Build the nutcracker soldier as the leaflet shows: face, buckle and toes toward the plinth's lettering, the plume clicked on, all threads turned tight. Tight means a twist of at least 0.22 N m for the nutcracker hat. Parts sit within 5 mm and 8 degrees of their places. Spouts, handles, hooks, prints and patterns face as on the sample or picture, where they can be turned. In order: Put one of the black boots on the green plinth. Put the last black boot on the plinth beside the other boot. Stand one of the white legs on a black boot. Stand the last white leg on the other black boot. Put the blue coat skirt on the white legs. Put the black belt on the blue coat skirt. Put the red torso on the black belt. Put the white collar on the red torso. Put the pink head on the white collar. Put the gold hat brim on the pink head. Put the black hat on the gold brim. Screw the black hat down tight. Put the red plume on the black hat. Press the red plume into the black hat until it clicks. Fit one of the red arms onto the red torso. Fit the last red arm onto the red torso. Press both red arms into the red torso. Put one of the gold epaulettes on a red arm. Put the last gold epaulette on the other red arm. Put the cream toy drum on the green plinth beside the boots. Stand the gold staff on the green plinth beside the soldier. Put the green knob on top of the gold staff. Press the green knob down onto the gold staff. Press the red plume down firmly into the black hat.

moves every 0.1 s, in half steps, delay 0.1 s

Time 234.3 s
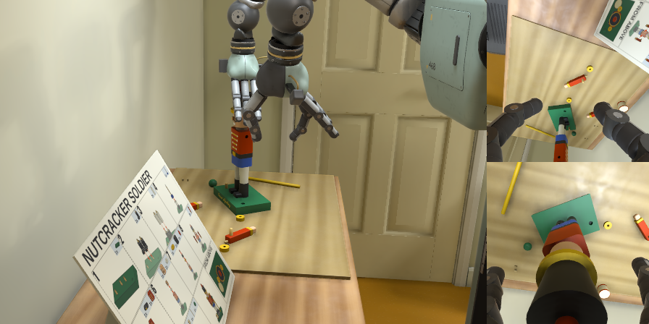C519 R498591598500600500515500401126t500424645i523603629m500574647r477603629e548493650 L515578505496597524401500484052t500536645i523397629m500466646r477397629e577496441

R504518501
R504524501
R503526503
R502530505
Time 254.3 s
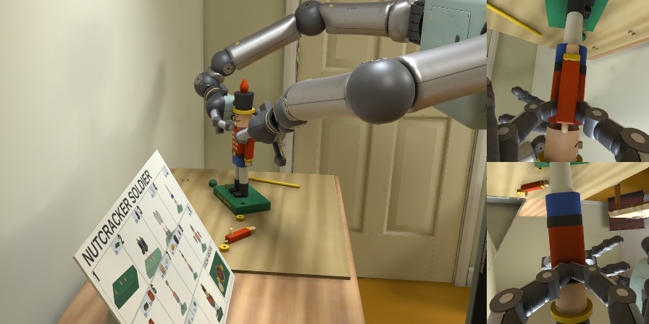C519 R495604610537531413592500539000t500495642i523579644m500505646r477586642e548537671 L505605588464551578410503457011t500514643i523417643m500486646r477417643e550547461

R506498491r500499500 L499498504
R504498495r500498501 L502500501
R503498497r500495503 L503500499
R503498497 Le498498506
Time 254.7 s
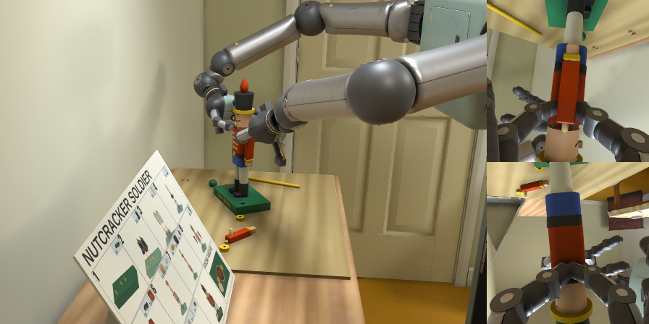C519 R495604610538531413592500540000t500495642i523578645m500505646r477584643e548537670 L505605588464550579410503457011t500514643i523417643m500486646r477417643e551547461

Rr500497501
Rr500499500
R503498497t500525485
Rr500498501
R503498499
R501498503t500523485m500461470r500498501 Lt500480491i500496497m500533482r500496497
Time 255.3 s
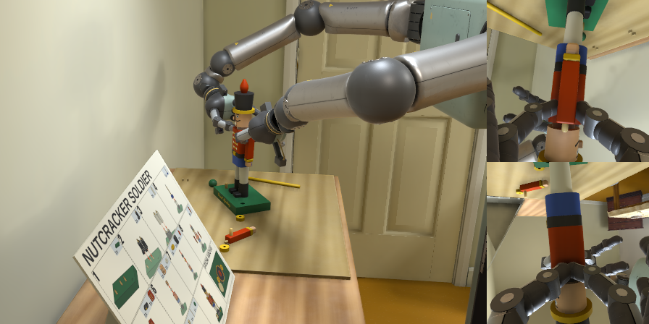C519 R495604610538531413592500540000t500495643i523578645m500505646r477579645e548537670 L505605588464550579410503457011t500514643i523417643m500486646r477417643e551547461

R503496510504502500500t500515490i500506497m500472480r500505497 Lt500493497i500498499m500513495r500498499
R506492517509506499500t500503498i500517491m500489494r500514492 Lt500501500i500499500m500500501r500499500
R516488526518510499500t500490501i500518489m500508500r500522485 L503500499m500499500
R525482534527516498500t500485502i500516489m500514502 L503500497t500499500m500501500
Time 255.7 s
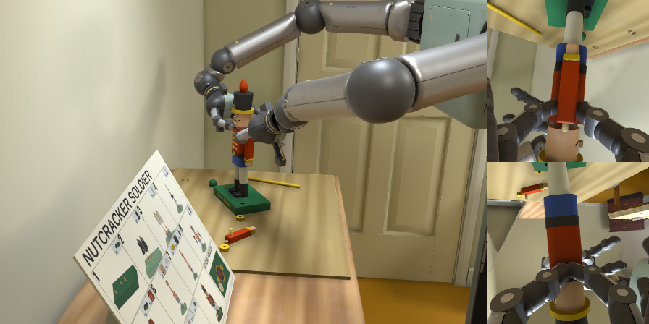C519 R495603612537533413592498538000t500494643i523584642m500505646r477583643e549535671 L505605588464550579410503457013t500515644i523416643m500485647r477416643e551547461

R537476541538524498500t500483501i500507494m500517501r500513490 L506498490500498500500t500499499m500501499
R549474544543532496500t500484501i500506495m500516501e581454567 L508498480500498496500t500502500i500497498m500499499r500497498
R555472546544536498500t500487500m500513500r500502499e597482576 L510500465500494485500t500507500i500494496m500495499r500494496
R555472546544538498500t500488500m500511500r500501499e601504571 L507504455500490474500t500511500i500489493m500491499r500489493
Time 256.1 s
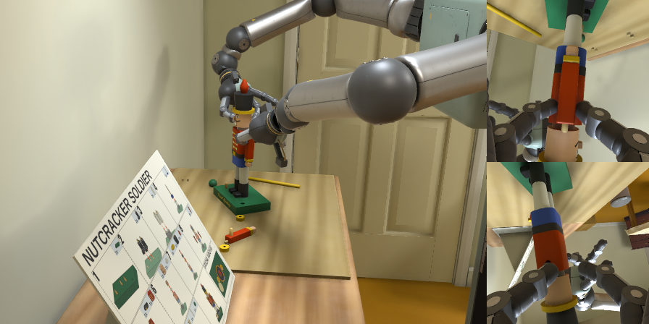C519 R502600621523554419597489520024t500479644i523595636m500520647r477601630e563524685 L505605586464551578410504456016t500516644i523416643m500483647r477416643e551547459

R553472545540540501500m500508500e603512559 L502510453499484459500t500509501i500489493r500489493
R550474546538544502500i500504497e603520550 L497518454498478445500t500505501i500490493m500496500r500490493e500480494
R549474545535544505500m500502500 L494522457496474440500i500493494r500493494
R546478542528542505500i500504496 L494522461494472439500
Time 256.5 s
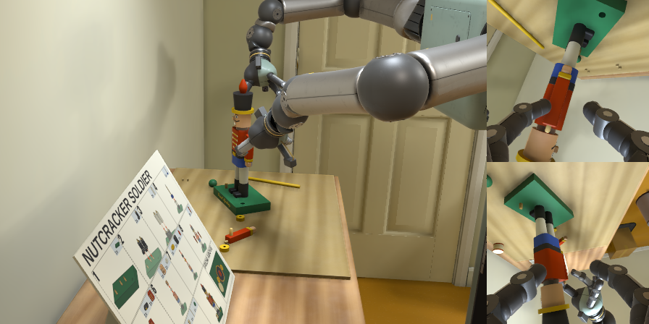C519 R513595632499576435598489485045t500468644i523598633m500531647r477602629e587527699 L506608577472561574421529446033t500525644i523404635m500475646r477404635e553544455

R540482534523538507500i500503497 L494524461492468439500i500495495r500495495
R533484526517530507500t500501501m500499500 L494524461490466440500
R522488515511518504500 L492524460487466441500
R512494507506510500500 L492526460485464440500i500498499r500498499e482488534
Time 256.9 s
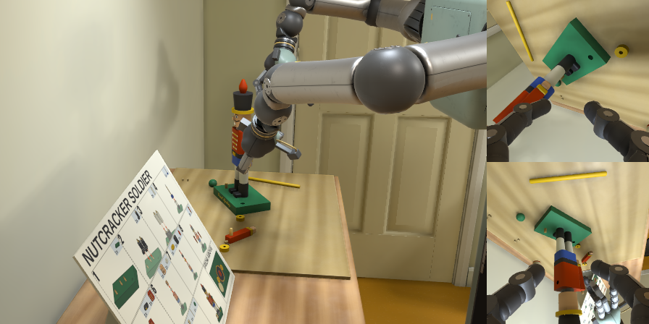C519 R521591640479585453590499457047t500467644i523602630m500531647r477602629e604534704 L505614568486574566455554429033t500526645i523399630m500475646r477399630e552542457

L492526462484462444500
R503498499500500500500 L492526462480462447500
L493526463480462449500
L493526463478460448500
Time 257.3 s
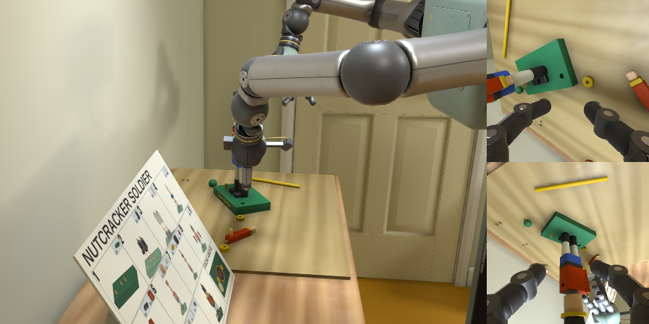C519 R522591642476587456588500453045t500468645i523602629m500531647r477602629e606535704 L503620560503584554501554416033t500526645i523397629m500475646r477397629e548541465

L495528464475458451500
L495530465472458452500
L494532467470460456500
L495536470471462460500e478492597
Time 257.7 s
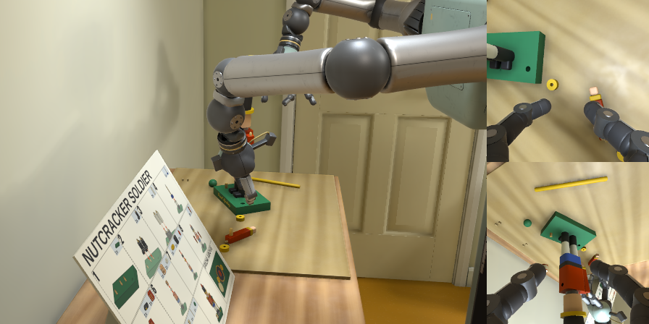C519 R522590642476587456588500453045t500468645i523602629m500531647r477602629e606535704 L502627552521588543544530416033t500526645i523397629m500475646r477397629e544541477

L496534477476470469500e485488591
L496528483482480480500e493500577
L500520489491490490500
L502514494
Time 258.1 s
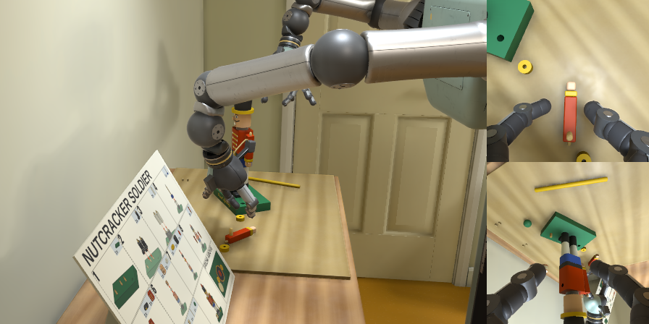C519 R522591642476587456588500453045t500468645i523602629m500531647r477602629e606536704 L501634547535588533567502426033t500526645i523397629m500475646r477397629e541540494

L504508495498500499500
hold
hold
hold
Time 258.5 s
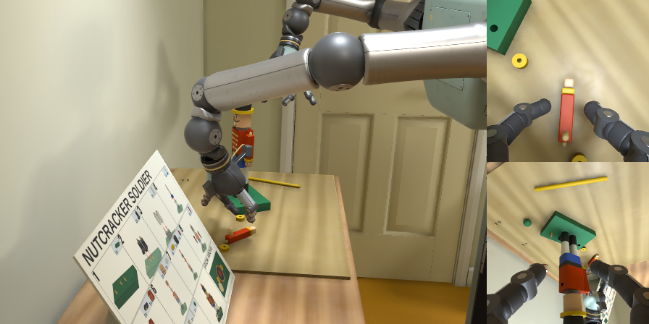C519 R522590642476587456588500453045t500468645i523602629m500531647r477602629e606535704 L501636546536588532568499427033t500526645i523397629m500475646r477397629e540542497

hold
L505508498501500503500
L507520499
L507534499
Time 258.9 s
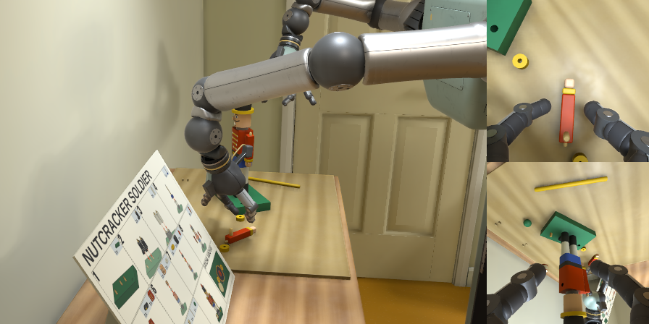C519 R522591642476587456588500453045t500468645i523602629m500531647r477602629e606535704 L501637546535588532568499427033t500526645i523397629m500475646r477397629e541542497

L503544497502500501500t500498500
L503540499t500497500m500504501
L503528499t500495500
L503514497t500495500m500504500
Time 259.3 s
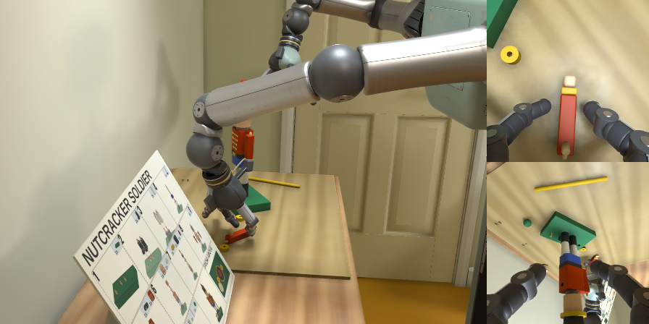C519 R522591642476587456588500453045t500468645i523602629m500531647r477602629e606536704 L501646546535588533568500426032t500525645i523397629m500476646r477397629e541548499

L505506498t500495500m500506500
L504504500499500502500t500495500m500506500
Lt500495500
Lt500495500m500506500
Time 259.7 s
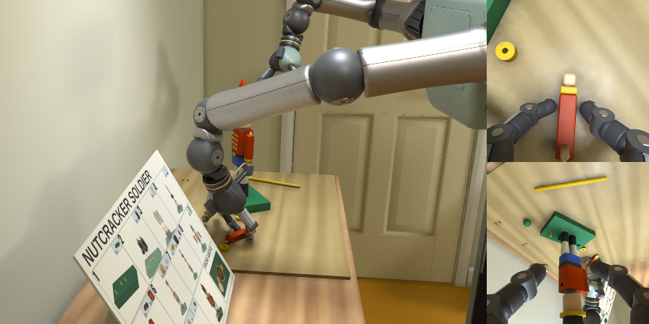C519 R522590642476587456588500453045t500468645i523602629m500531647r477602629e606535704 L501647546535588533568500427022t500521645i523397629m500482647r477397629e541549500

Lt500494500m500506500
R501498498 Lm500506500
Lt500493499m500506499
Lt500495498m500505498
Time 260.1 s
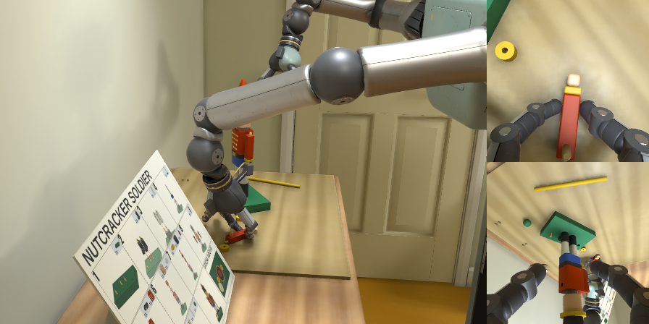C519 R522590642476587456588500453045t500468645i523602629m500531647r477602629e606535704 L501647546535588532568500427016t500521646i523397629m500487647r477397629e541549501

Lt500490496i500503502m500511495r500502502
R501498498 Lt500485494i500506505m500518491r500506505
R495496496 L501498503t500484494i500506505m500518491r500507506
R487496490497496501500t500502500m500498500 L500486504503502503500i500506505r500507506
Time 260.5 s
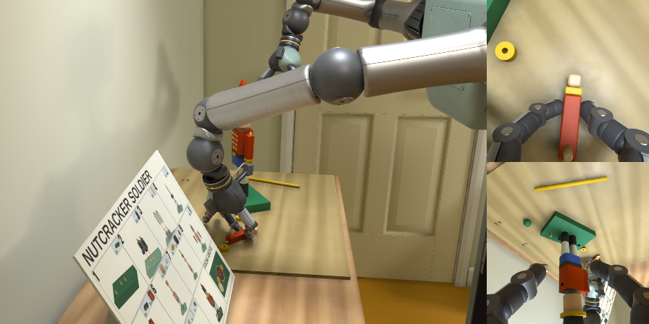C519 R522590642476587456588500453045t500468645i523602629m500531647r477602629e606535704 L501647546535588532568500427013t500520645i523401632m500489646r477400632e541549501

R473494482493492501500t500501500 L494470509510508506500t500488496i500506505m500515493r500506505
R458490475489490500500t500508498i500498502m500489497r500499501 L488456513517518511500t500492497i500507505m500510496r500506505
R443488464487486501500t500502500i500501500m500498500r500500501 L484452519522528520500t500493498i500507505m500508497r500506504
R430488459484482502500t500504499m500495499 L479452526529538525500i500505503r500503502
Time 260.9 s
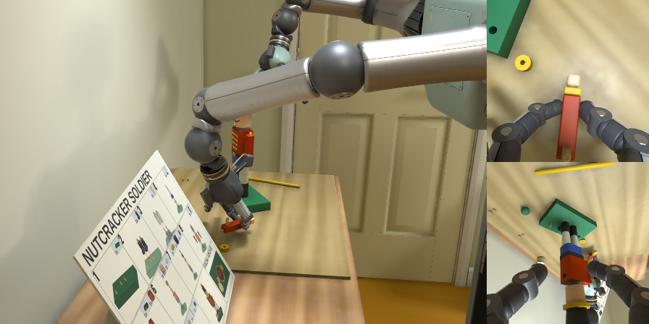C519 R514589638479584449591497459037t500471645i523602630m500525646r477602629e600532703 L499641549533587536560511421013t500519645i523408638m500488647r477408638e541546498

R421486455481480503500t500509498i500497503m500487497r500497503e417460471 L475454531533544531500i500505503r500502501
R419486454481482505500t500500501i500499500m500501500r500499500e417466464 L472460532536546534500t500492497m500511495r500503502
R421486455481484505500t500499501i500501499r500500499e419478461 L471460534535546536500t500491497i500505503m500513494r500504502
R421486455478484506500t500496501i500503497m500508502r500502498e420482457 L471460534536546540500t500490496m500515493r500504502
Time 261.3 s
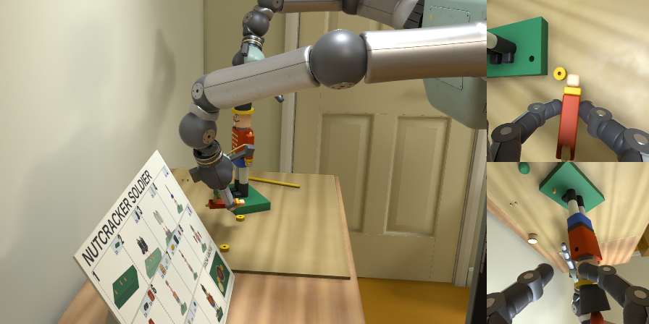C519 R497587628486575436596495473027t500476644i523600632m500520645r477600631e583524697 L492632557526583548526542413013t500519645i523413641m500488647r477412640e541540494

R419484454478482506500i500503497e416488451 L471460534535544542500t500488496m500517493r500503502
R418486452477482508500i500504496r500501500 L471460534532544543500t500487495i500502501m500518492r500504502
R421488451479484509500 L471462534530542542500m500519491r500504502
R424490452479486509500i500504496 L473462534531542545500t500487495r500502501
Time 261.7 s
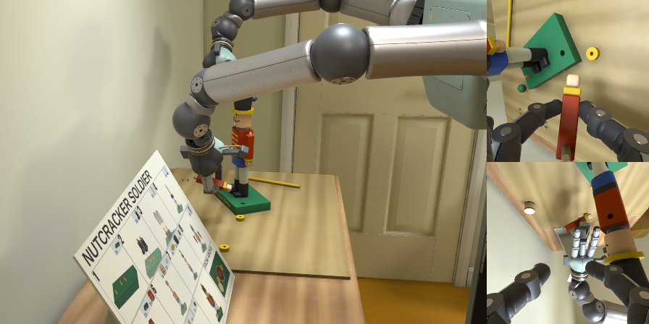C519 R479584617493563423599495487036t500472645i523600632m500526646r477603629e565522686 L485623565520577561481564425013t500518645i523417643m500488646r477416643e541538492

R433494452480488507500 L473462534530540549500t500491497i500502501m500514494r500502501
R446500452483490506500 L471460534529540551500t500492497m500512495r500502501
R463502457489494506500 L471460536528538552500t500493498m500510496
R479504468491498505500 L472462536528536552500t500494498m500509496
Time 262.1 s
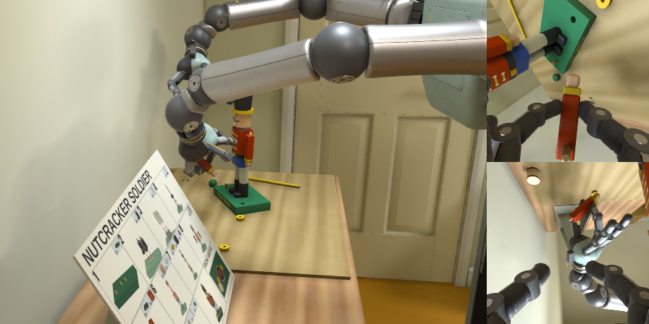C519 R465583607498552415600499497036t500472645i523600632m500526646r477603629e551526673 L477615573513568572438562452013t500519645i523419644m500488646r477419644e541537492

R491502479 L473462534526534554500
R499504487 L473462534523532555500i500500499
R503500493500500500500 L473462534523530555500
L475466531522528552500
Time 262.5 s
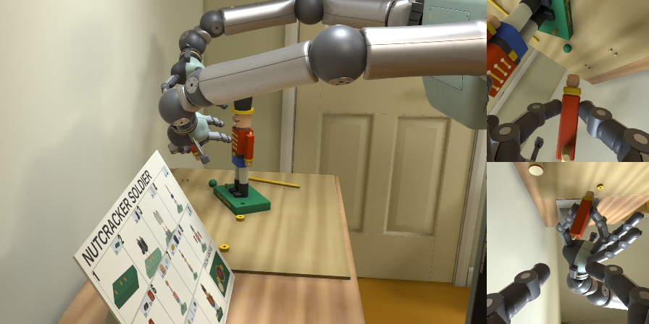C519 R462585603498549413600500497036t500472645i523600632m500526646r477603629e548529669 L470607581507558581409537482014t500519645i523420644m500488646r477420644e540538494

L476468527521524549500i500501500
L482472523518518542500r500500499
L491480516510512528500i500501501
L495486507506506517500
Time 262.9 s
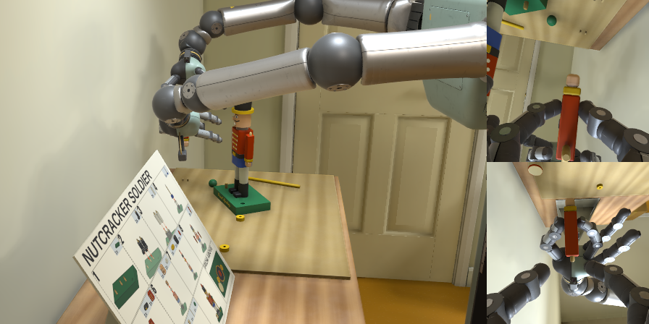C519 R462585603498549413600500497036t500472645i523600632m500526646r477603629e547529669 L464601587504549587400505501014t500519645i523420644m500488646r477420644e540542499

L499492502503502508500
hold
L505498498
hold
R503498497
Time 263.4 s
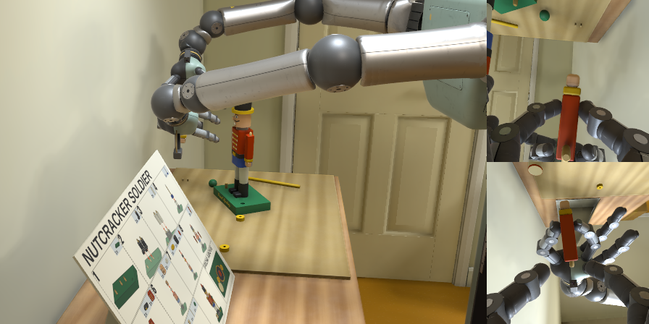C519 R462585603498549413600500497036t500472645i523600632m500526646r477603629e547529669 L463600588503547588400500503014t500519645i523420644m500488646r477420643e541543500

hold
hold
L507496499
R505498498
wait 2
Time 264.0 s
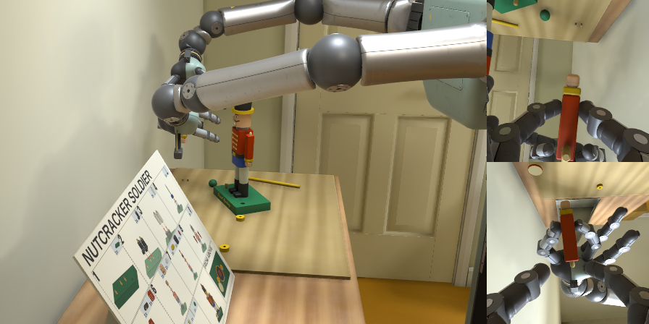C519 R462585603498549413600500497036t500472645i523600632m500526646r477603629e547529669 L464600588503547588400500503014t500519645i523420644m500488646r477420643e540543500

hold
R504502489501500503500
R507508477502498505500t500502500i500503497m500499500
R508512469501498507500
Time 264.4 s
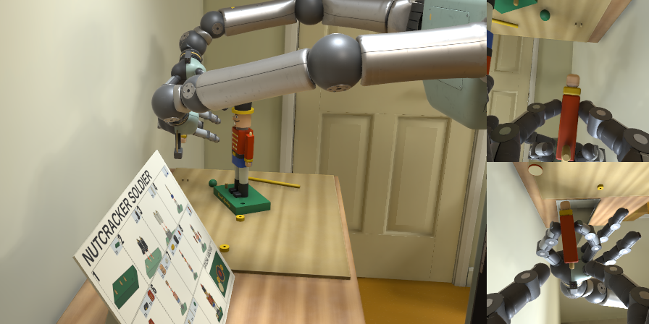C519 R463586601497550413600502498036t500472645i523599632m500526646r477603629e548529669 L464600588503547588400500503014t500519645i523420644m500488646r477420643e540543500

R507514466501498507500t500507498i500502498m500489497r500499501 L506498496
R506516468t500501500i500503497m500499500r500500499
R503512471t500504500m500497500
R502508479t500503501i500504496m500498502r500501499
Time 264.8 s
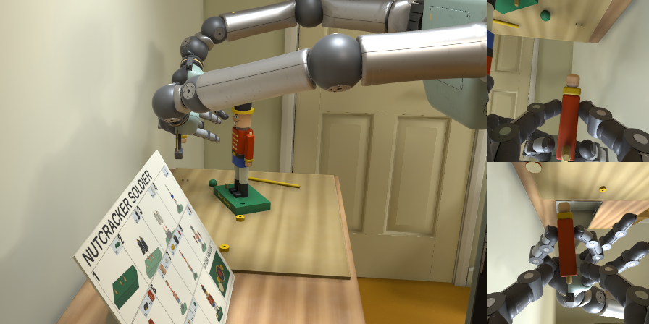C519 R463589595497550414600505499027t500476644i523598633m500521645r477601630e547531669 L464600588503547588400500503014t500519645i523420644m500488646r477420643e540543500

R503502488m500497501
Rt500504500m500496500
Rt500505500m500495500
Rt500505500m500495500
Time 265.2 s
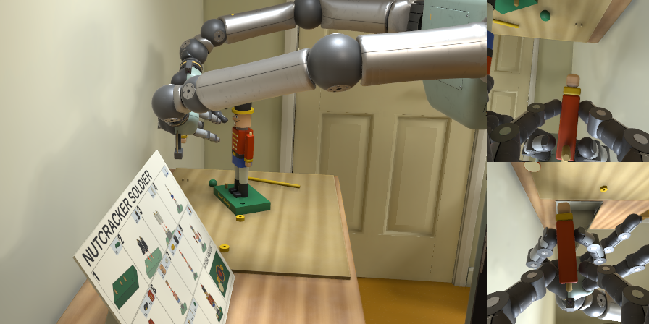C519 R463590593497550414600505499022t500479645i523598633m500518647r477601631e546532668 L464600588503547588400500503014t500519645i523420644m500488646r477420643e540543500

Rt500505500m500495500
Rt500505500m500498500
Rt500507497i500504497m500488495r500501499
Rt500517492i500501499m500472485r500498502
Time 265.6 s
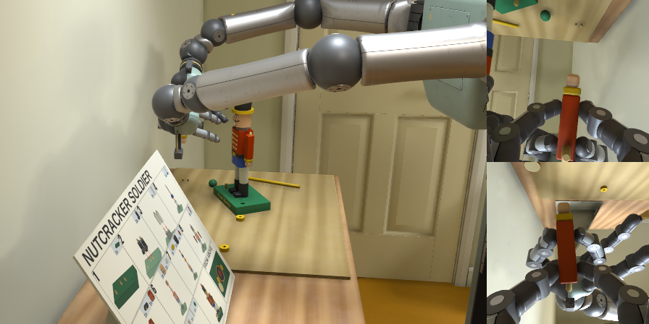C519 R463590594497550414600505499015t500483645i523598633m500516647r477601631e546532668 L464600588503547588400500503014t500519645i523420644m500488646r477420643e540543500

Rt500526485i500497502m500459473r500495504
Rt500527485i500493505m500459473r500493506
Rt500527485i500494505m500459473r500492506
Ri500493505r500494505
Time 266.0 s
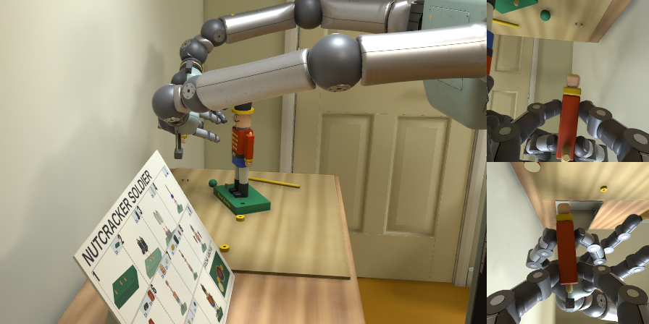C519 R463590594497550414600505499011t500485644i523595635m500514646r477596635e546532668 L464600588503547588400500503013t500519645i523420644m500488646r477420643e540543500

Ri500493504r500494504
Ri500494504 Lt500495499m500507498
Ri500493504 Lt500498499m500503499
Ri500493504 Lt500501500m500499500
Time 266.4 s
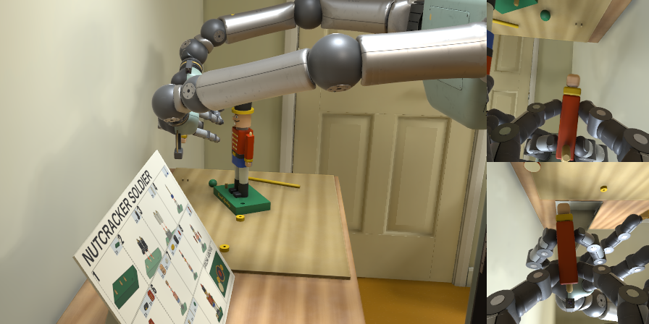C519 R463590593497550414600505499011t500485644i523588640m500514646r477586642e546532668 L464600588503547588400500503014t500519645i523420644m500488646r477420643e540543500

hold
Lt500501500m500499500
Ri500495502 Lt500501500m500499500
Lt500503500m500497500
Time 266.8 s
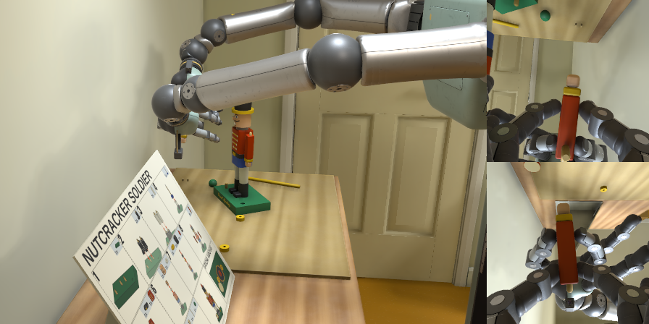C519 R463590594497550414600505499011t500485644i523584642m500514646r477584643e546532668 L464600588503547588400500503017t500521645i523420644m500486647r477421644e540543500

Lt500507500i500492496m500492500r500494497
Rt500526486i500495502 Li500486492m500491500r500487493
R503498497 Lt500504500i500482489r500478486
Lt500501500r500483489
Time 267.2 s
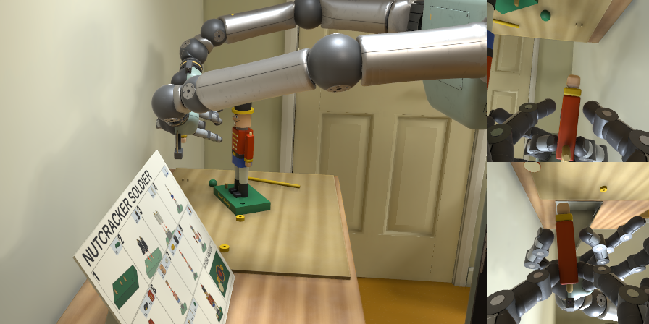C519 R463590594497550414600505499011t500485644i523580644m500514646r477584643e546532668 L464600588503547588400500503029t500526645i523411640m500479647r477413640e540543500

Li500490492
Li500494495r500495496
hold
hold
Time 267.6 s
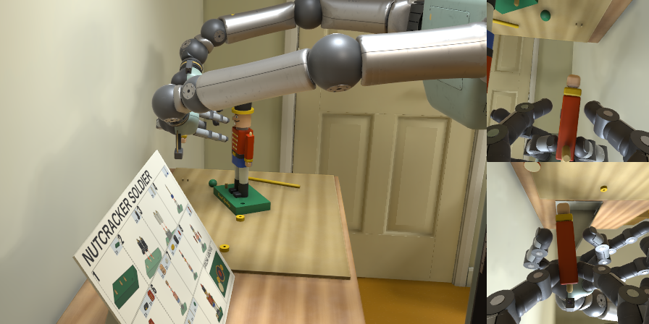C519 R463590593497550414600505499011t500485644i523578645m500514646r477584643e546532668 L464600588503547588400500503032t500526645i523399631m500476647r477399630e540543500

Li500499499
hold
L504496495
R503496499 L504492489
R503492508 L512488477500498500500i500498498
R504486517 L523484464499494502500t500497500i500498498m500502500
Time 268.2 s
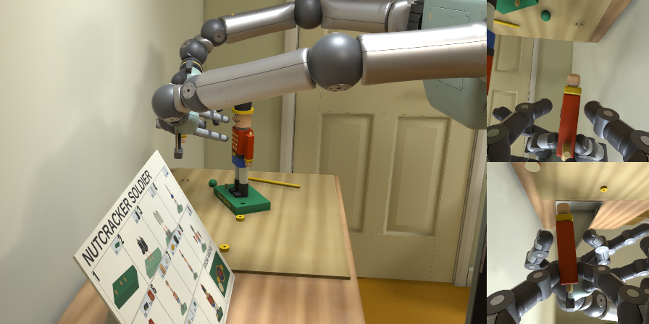C519 R463590594497550414600505499011t500485644i523578645m500514646r477584643e547532668 L464599587503547588400500503032t500526645i523399631m500476647r477398630e540542499

R507480531502496501500 L542484461497488501500t500494500m500505500
R509474542503492499500 L561486462496484499500
R517474554503488499500 L578494471496480499500t500494500i500498498m500505500e523448412
R526480564503482499500 L592504481496478499500t500494500m500506500
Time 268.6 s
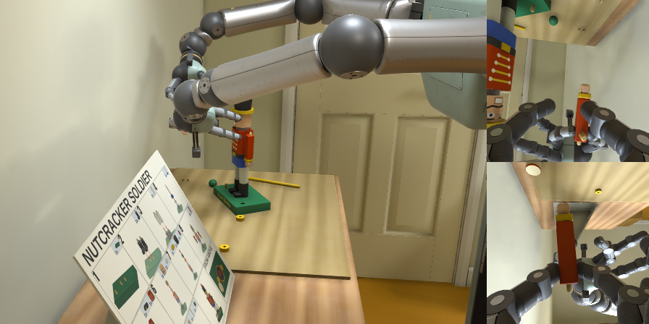C519 R465585604502552414600504504011t500485644i523578645m500514646r477584643e547527669 L476597579491550586400500490023t500521645i523399631m500481647r477398630e544530475

R541498560501478498500 L601510491498476499500t500494500m500505500
R554518548501476496500 L605514495498474499500t500494500m500506500
R563538530501476496500 L600512497500476500500t500494500m500506500e524490451
R568552512501476498500 L590510495500478500500t500494500m500506500
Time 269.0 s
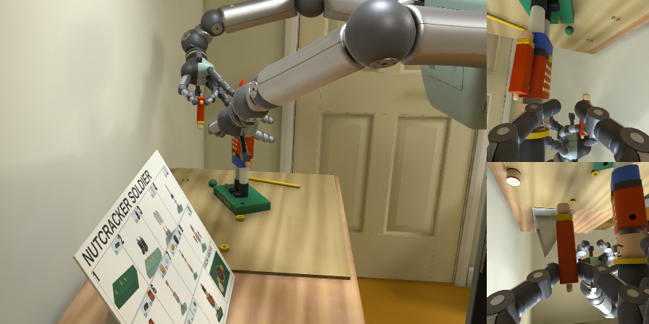C519 R474587614515552416598502519011t500485644i523578645m500514646r477584643e548524668 L494599578477551583404500474012t500516645i523400631m500486647r477398630e549526463

R566558503499478497500 L572508497500482500500t500494500m500506500
R564558498499478497500 L559508498500486500500t500494500m500506500
R553550496499482497500 L541506499502492501500t500496499m500504499
R540536497499488497500 L522502498502496501500t500495498i500498498m500507497r500501501
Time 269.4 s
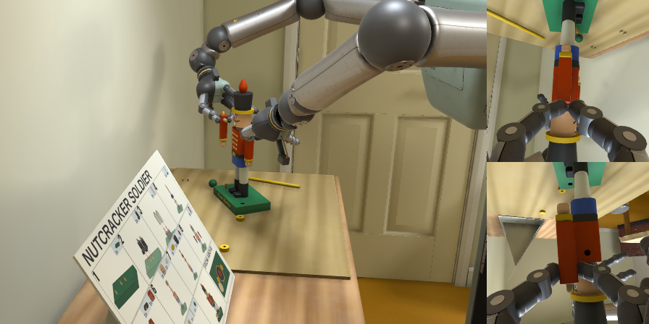C519 R487600615529551419594501535011t500485644i523578645m500514646r477584643e548526669 L509601577467551579408500462000t500509645i523400631m500493647r477398630e552526456

R529524499498492499500 L512500498500498500500t500490496i500501501m500514494r500505504
R518510499500494500500 Lt500488494i500505504m500518491r500506505
R512504498 Lt500495498i500509507m500508497r500506505
Lt500498499i500507505m500504498r500506505
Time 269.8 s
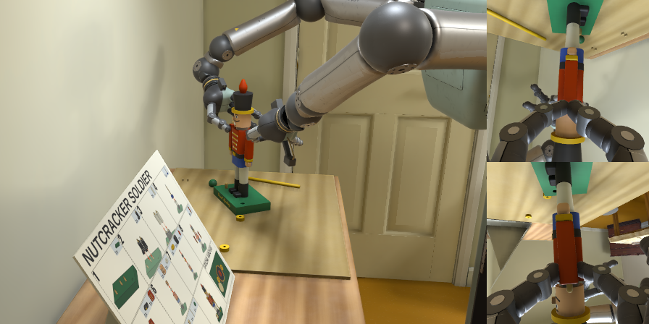C519 R493605615535550421592500540011t500485644i523578645m500514646r477584643e548527669 L511601577465551579408500460000t500507645i523403634m500495646r477402633e553527456

Li500504503m500503498r500506505
Li500501500r500505503
Li500501500m500504498r500501500
Li500500499r500498498
